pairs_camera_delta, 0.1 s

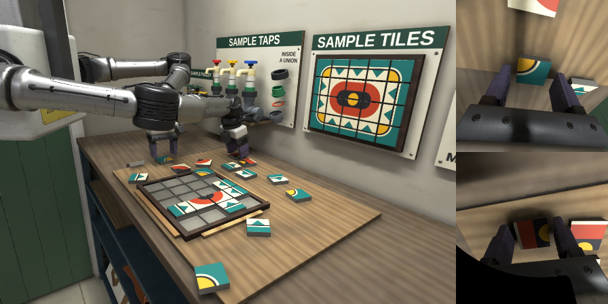R 36 -3 998, 20 86 46, 59 27 -76, 60. L -220 0 934, -2 95 32, -82 17 -55, 60. Base. Camera 352, 2 -95 -32

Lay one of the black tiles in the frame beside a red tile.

R: position x=+0 y=+1 z=+0 grip=-21 | L: position x=+0 y=+0 z=+0 | base forward=+0 left=+0 turn_left=+0.0
